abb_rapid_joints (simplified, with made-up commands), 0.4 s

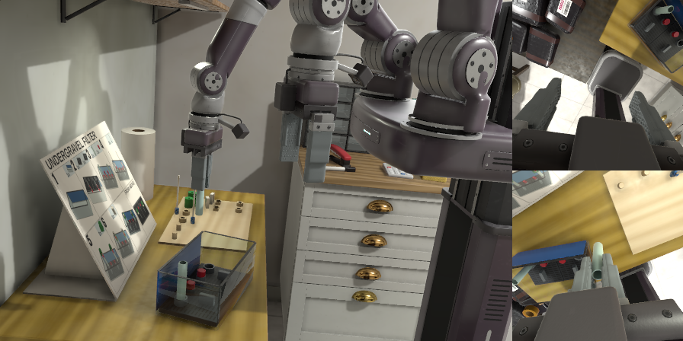R joints -21 51 11 90 0 27 40, 469 -29 183, 1 0 -100, -32 -95 0, 15. L joints 25 -1 29 122 0 31 -10, 302 302 333, -1 0 -100, 25 -97 0, 94. Torso joints 779. Base. Camera 398 1010 519, -4 -96 -28, -100 2 9
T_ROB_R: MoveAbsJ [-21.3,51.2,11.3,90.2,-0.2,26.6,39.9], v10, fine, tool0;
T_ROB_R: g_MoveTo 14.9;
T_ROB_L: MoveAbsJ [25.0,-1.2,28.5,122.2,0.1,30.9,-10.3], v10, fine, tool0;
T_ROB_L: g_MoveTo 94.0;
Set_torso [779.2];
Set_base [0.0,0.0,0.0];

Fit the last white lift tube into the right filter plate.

T_ROB_R: MoveAbsJ [-28.4,50.7,11.4,90.0,0.5,27.5,46.3], v150, fine, tool0;
T_ROB_R: g_MoveTo 0.1;
T_ROB_L: MoveAbsJ [25.0,-1.1,28.5,122.2,0.2,30.9,-10.4], v10, fine, tool0;
Set_base [0.2,0.1,0.0];
